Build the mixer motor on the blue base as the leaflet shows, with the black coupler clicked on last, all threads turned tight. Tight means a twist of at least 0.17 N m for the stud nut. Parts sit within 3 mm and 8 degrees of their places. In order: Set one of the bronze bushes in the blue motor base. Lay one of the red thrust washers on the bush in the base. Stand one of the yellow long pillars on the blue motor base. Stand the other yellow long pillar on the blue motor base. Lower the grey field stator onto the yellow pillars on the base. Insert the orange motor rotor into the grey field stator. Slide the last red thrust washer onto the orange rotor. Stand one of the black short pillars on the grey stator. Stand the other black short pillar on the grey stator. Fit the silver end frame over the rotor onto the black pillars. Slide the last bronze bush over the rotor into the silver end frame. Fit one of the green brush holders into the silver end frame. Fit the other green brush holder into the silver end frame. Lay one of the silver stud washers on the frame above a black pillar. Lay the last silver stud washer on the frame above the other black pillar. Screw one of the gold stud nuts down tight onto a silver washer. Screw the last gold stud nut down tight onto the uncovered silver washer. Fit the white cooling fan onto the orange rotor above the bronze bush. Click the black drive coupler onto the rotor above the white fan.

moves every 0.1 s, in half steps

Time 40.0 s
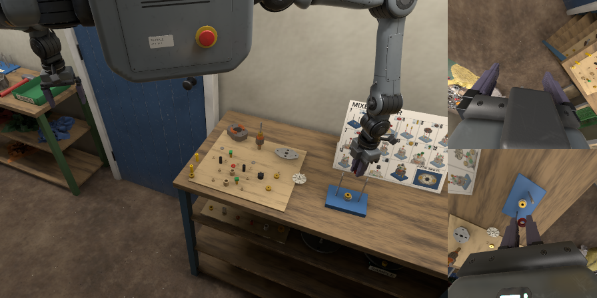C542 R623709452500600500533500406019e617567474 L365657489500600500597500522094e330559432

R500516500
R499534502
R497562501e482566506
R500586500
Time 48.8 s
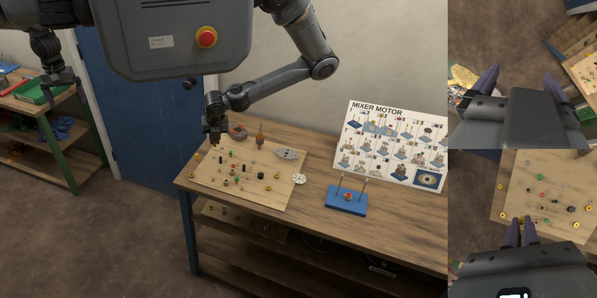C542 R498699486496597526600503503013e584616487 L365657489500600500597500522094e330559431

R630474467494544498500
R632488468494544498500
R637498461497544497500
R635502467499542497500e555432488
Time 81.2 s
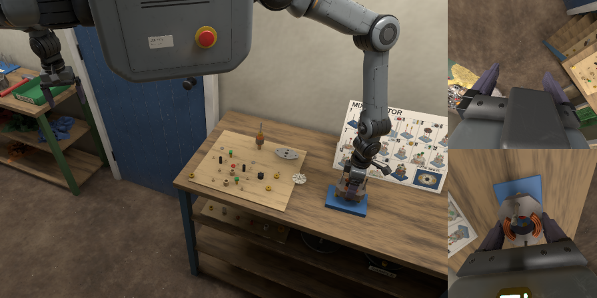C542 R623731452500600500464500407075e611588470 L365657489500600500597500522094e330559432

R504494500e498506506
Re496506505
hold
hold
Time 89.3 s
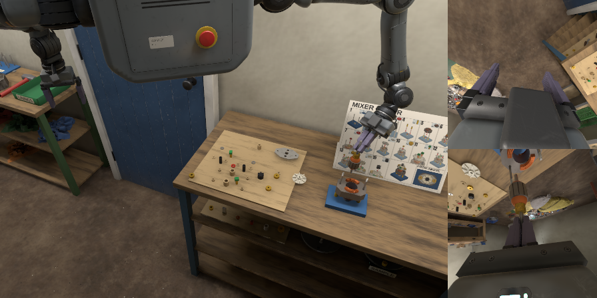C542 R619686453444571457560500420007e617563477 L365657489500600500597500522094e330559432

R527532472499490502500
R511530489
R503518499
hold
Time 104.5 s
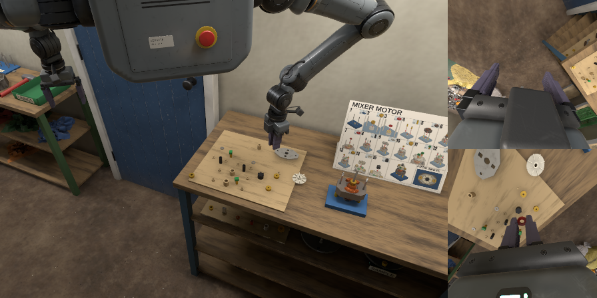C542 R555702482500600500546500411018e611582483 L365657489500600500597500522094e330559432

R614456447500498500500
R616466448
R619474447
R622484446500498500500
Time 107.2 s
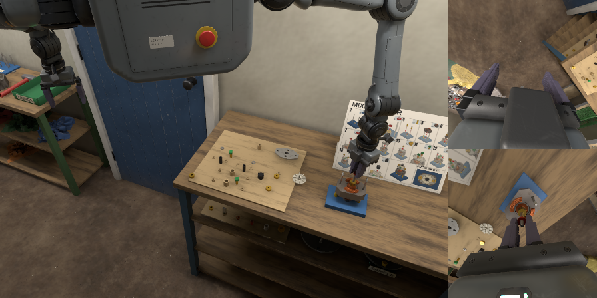C542 R623712452500600500548500412018e617570473 L365657489500600500597500522094e330559432

R498548499
R500530500500500500500e490534503
R502516501
R499510502
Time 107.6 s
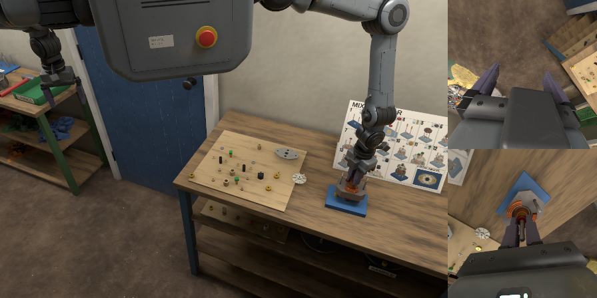C542 R622720452500600500548500412018e615578473 L365657489500600500597500522094e330559432

hold
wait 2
R500502500500500500511
hold
hold
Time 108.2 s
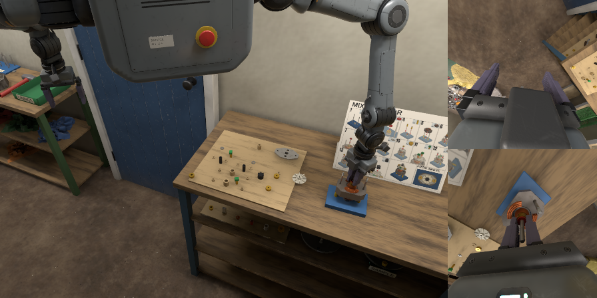C542 R623720452500600500548500412018e615578473 L365657489500600500597500522094e330559432

hold
hold
hold
hold
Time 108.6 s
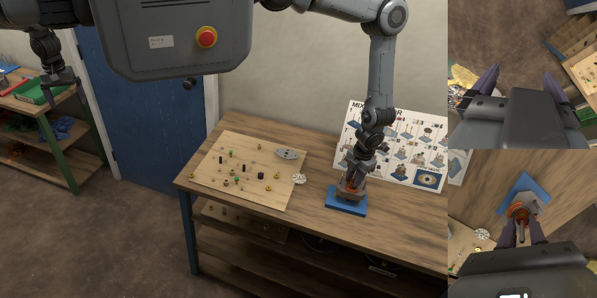C542 R622721452500600500548500412029e615579473 L365657489500600500597500522094e330559432

R500498500
hold
R500500500
hold
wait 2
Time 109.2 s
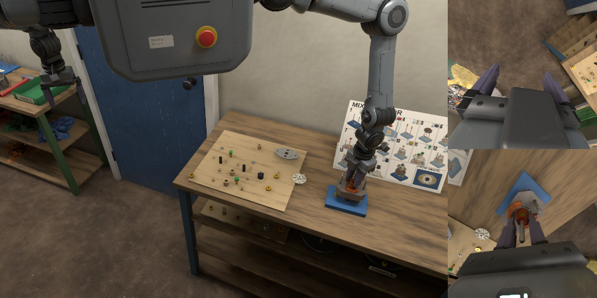C542 R622720452500600500548500412029e615578473 L365657489500600500597500522094e330559432

R500484500
R500464500
R502432501
R500408500
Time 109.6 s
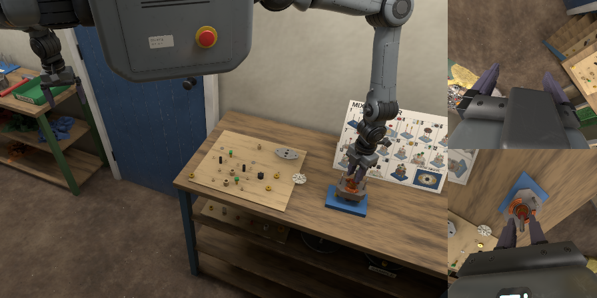C542 R622712451500600500548500412029e617570473 L365657489500600500597500522094e330559432

R494406504
R479424509499500502497
R450464521501500503497
R424502532
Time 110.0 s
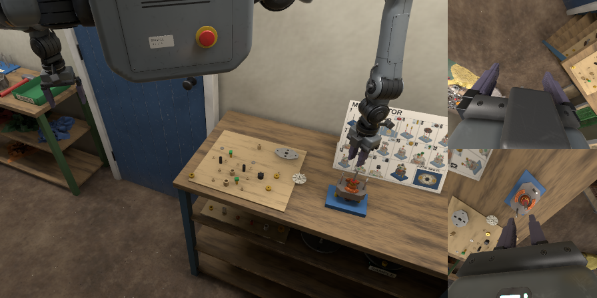C542 R617696454500600500548500412029e618554474 L365657489500600500597500522094e330559432

R399526541
R385536548500502500500
R380540550
R380540550
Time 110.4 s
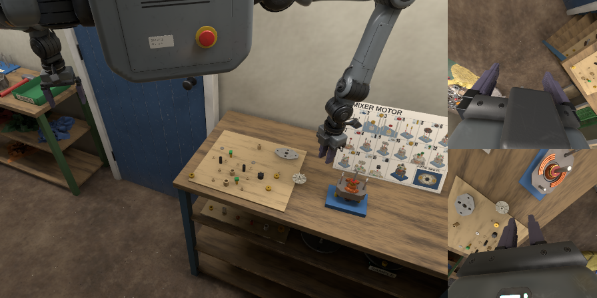C542 R593703464500600500547500412026e618562476 L365657489500600500597500522094e330559432

R380538550498502499500
R380538550
R380538550500502500500
R382538551e459588533
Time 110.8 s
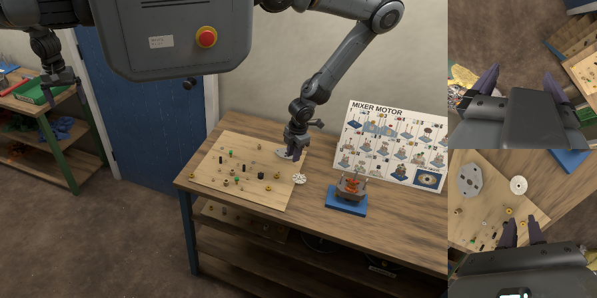C542 R566712476500600500546500411026e613579480 L365657489500600500597500522094e330559432

R382538551e447588539
R382538551500502500500
R381538548
R386542546
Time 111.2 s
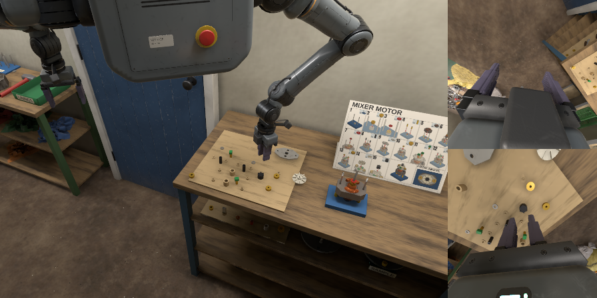C542 R540721487500600500545500411026e599599488 L365657489500600500597500522094e330559432

R409554538
R435566527500502500500
R464558513
R487540505
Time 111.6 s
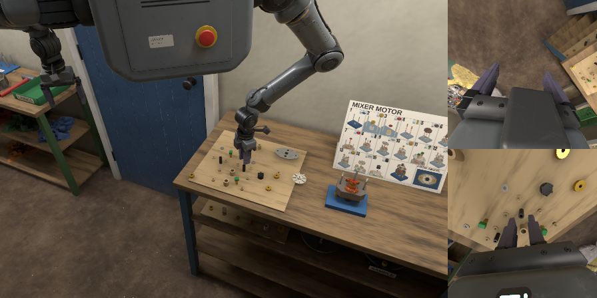C542 R524733494500600500544500410026e584613491 L365657489500600500597500522094e330559432

R502520501
hold
hold
hold
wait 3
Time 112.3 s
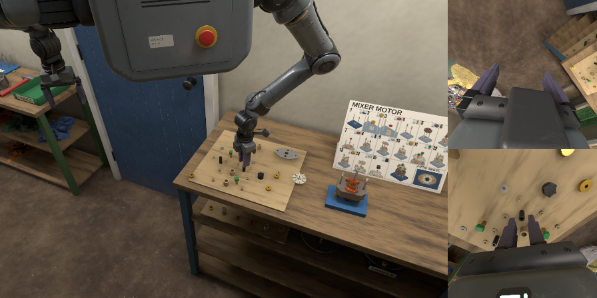C542 R524736494500600500544500410026e583614491 L365657489500600500597500522094e330559432

R500514500
R501526503
R499528502
R499522502500500500483
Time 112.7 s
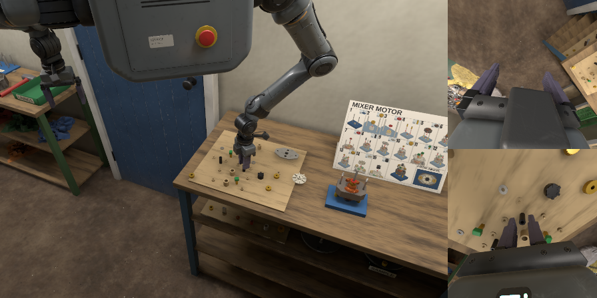C542 R524740494500600500544500410026e580617490 L365657489500600500597500522094e330559432

R500512500
R503506499
hold
R498500499
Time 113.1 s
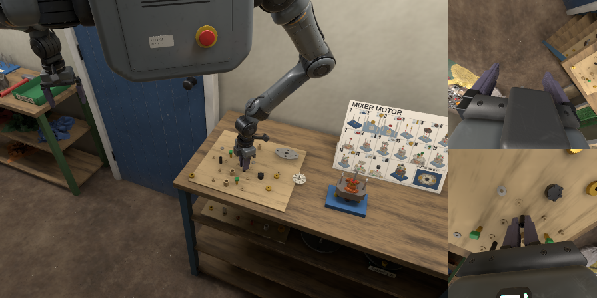C542 R524742494500600500544500410013e579617490 L365657489500600500597500522094e330559432

hold
hold
R500500500500500500496
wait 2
R500484500
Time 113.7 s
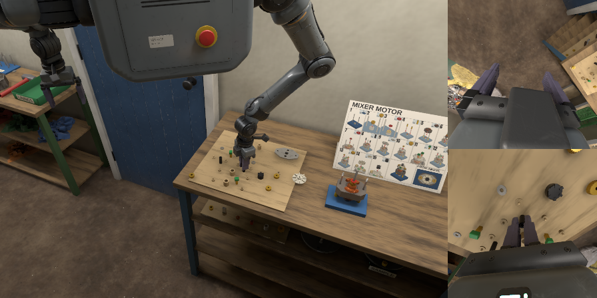C542 R524742494500600500544500410013e579617490 L365657489500600500597500522094e330559432

R503464499
R518436494e544464509
R534412486
R563406474500498500500
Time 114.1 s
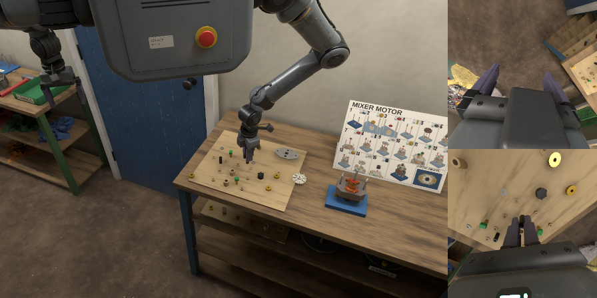C542 R529726492500600500544500410013e589610491 L365657489500600500597500522094e330559432

R586410464
R600416457500498500500
R602422455
R608430453500498500500
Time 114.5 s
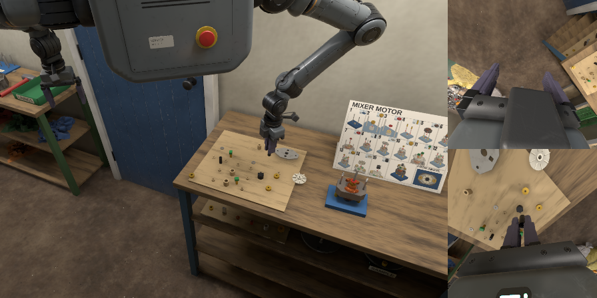C542 R551708482500600500546500411013e608588485 L365657489500600500597500522094e330559431

R613440451
R618452449
R619462447500498500500
R621472448
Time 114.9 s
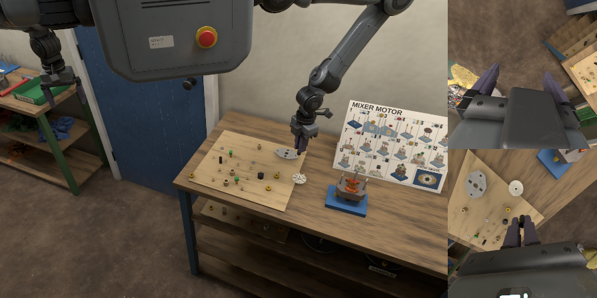C542 R577697471500600500547500412013e617564477 L365657489500600500597500522094e330559432

R624482449500498500500
R625490448
R621500448500498500500
R600514457
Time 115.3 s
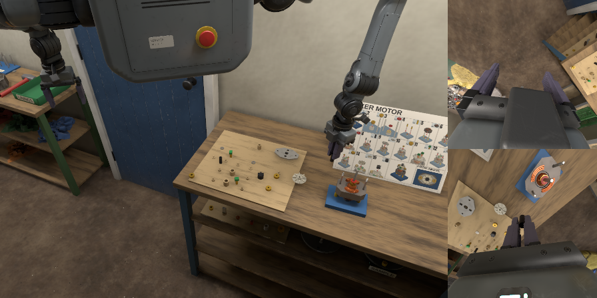C542 R604696459500600500548500412013e618553475 L365657489500600500597500522094e330559432

R576526468
R542532481
R516532492
R503522499
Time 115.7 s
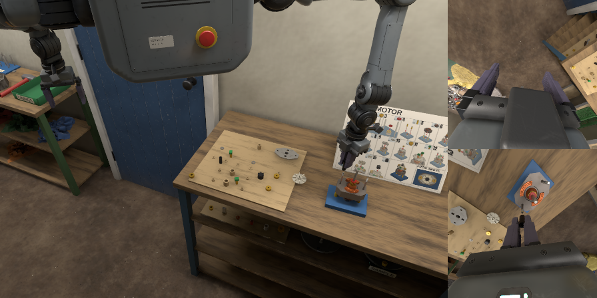C542 R612703455500600500548500412013e618559474 L365657489500600500597500522094e330559432

hold
hold
hold
hold
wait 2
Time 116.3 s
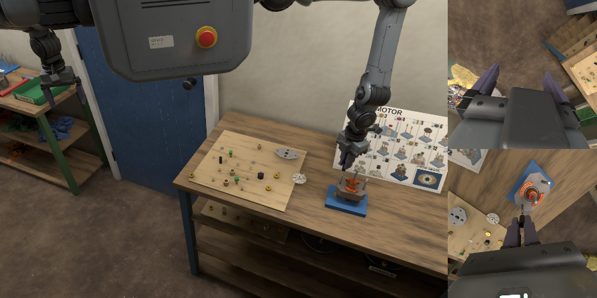C542 R612703455500600500548500412013e618560474 L365657489500600500597500522094e330559432

R504508502
R507516503
R506520502
R504522502501498498500
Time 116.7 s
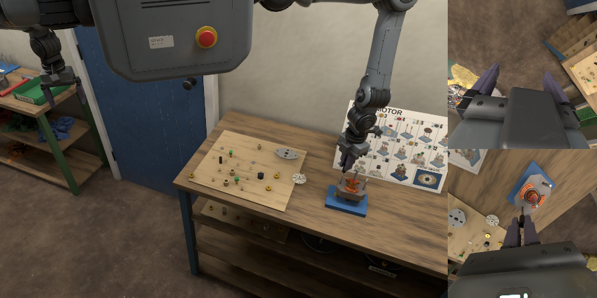C542 R613706456500600500548500412013e618563474 L365657489500600500597500522094e330559432

R500532500
R498538499
R498526499
hold
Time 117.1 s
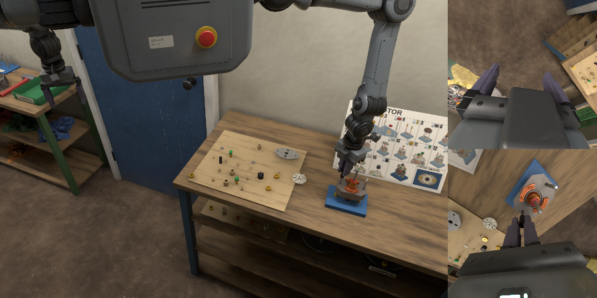C542 R613713456501600500549500413013e617570474 L365657489500600500597500522094e330559432

hold
hold
R500516500
R500532500
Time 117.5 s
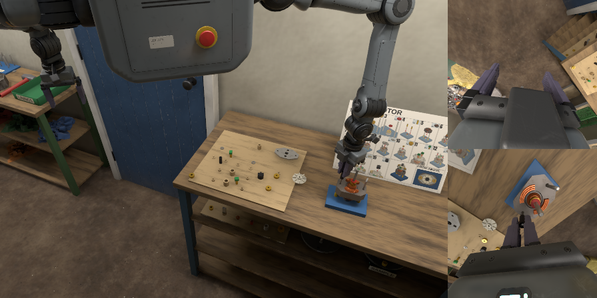C542 R613715456500600500549500413013e617571474 L365657489500600500597500522094e330559432

R500536500
R500534500
R500524500
R500512500e494510508
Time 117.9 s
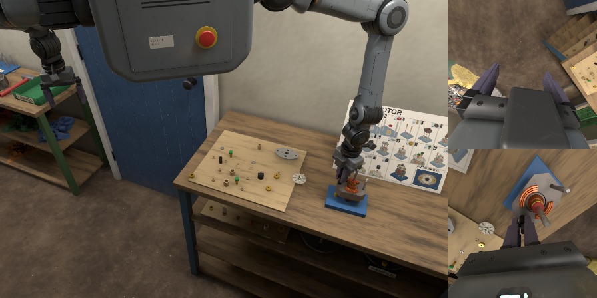C542 R613722456500600500549500413013e615578473 L365657489500600500597500522094e330559432

hold
hold
hold
R500502500500502500510
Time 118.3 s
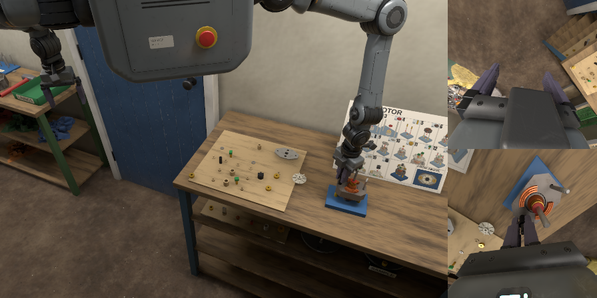C542 R613722456500600500549500413013e614578474 L365657489500600500597500522094e330559432

hold
hold
hold
hold
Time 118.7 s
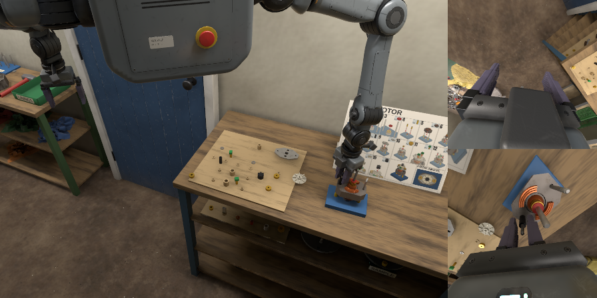C542 R613722456500600500548500412023e614579474 L365657489500600500597500522094e330559432

hold
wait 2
R500484500
R500464500
R502436501
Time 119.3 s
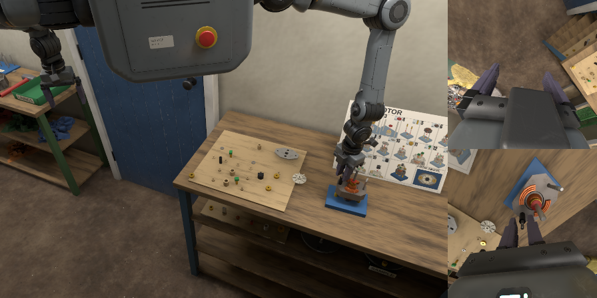C542 R613716456500600500548500412023e615575474 L365657489500600500597500522094e330559432

R497416503
R481420510
R458438519500500500504
R423468531
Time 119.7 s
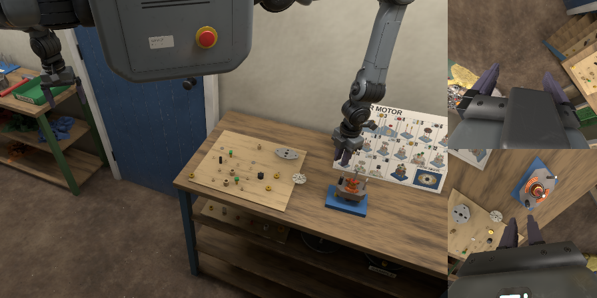C542 R607700459501600500548500412023e618558474 L365657489500600500597500522094e330559432

R398490545
R382500551
R379502552499502502500
R377502551
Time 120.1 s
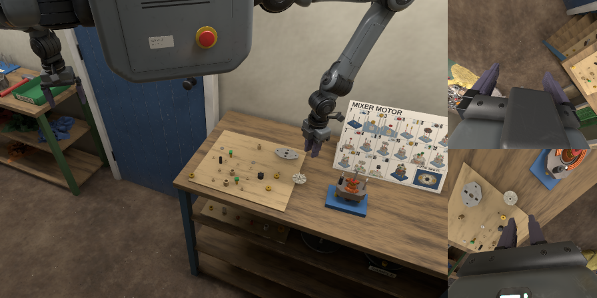C542 R581700470500600500548500412027e618561476 L365657489500600500597500522094e330559432

R377504553500502500500
R379510552
R379516552
R379520552500502500500
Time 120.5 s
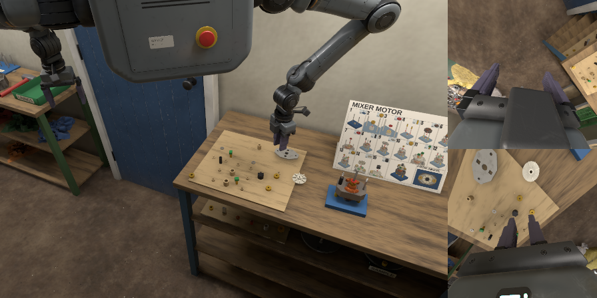C542 R553703482500600500547500412027e613577482 L365657489500600500597500522094e330559432

R381526553e441596549
R384534552e427596552
R384540550e418594548
R386546546500502500500
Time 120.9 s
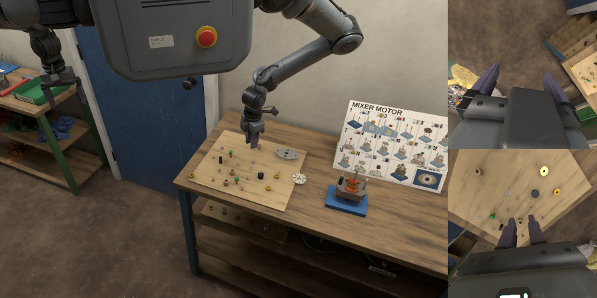C542 R527711494500600501546500411027e597599493 L365657489500600500597500522094e330559432

R387550549
R392556549
R398562545499502502500
R420570532
